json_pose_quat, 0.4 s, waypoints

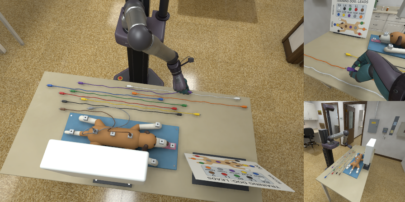R 334 366 76, 0 56 -83, 100 4 3, 2, tips 16 35 124, 16 58 126, 7 45 63, -10 41 57, -22 41 51. Base. Camera 920 159 1079, -44 0 -90, -12 99 5
{"arm": {"position": [0.334, 0.366, 0.076], "rotation": [0.202, -0.660, -0.691, -0.214], "gripper": 0.002, "thumb": [0.016, 0.035, 0.124], "index": [0.016, 0.058, 0.126], "middle": [0.007, 0.045, 0.063], "ring": [-0.010, 0.041, 0.057], "little": [-0.022, 0.041, 0.051]}, "base": [0.000, 0.000, 0.000]}

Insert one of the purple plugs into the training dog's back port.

{"arm": {"position": [0.354, 0.286, 0.127], "rotation": [0.067, -0.629, -0.762, -0.140], "gripper": 0.000, "thumb": [0.017, 0.048, 0.120], "index": [0.018, 0.046, 0.121], "ring": [-0.011, 0.043, 0.056], "little": [-0.021, 0.041, 0.051]}}
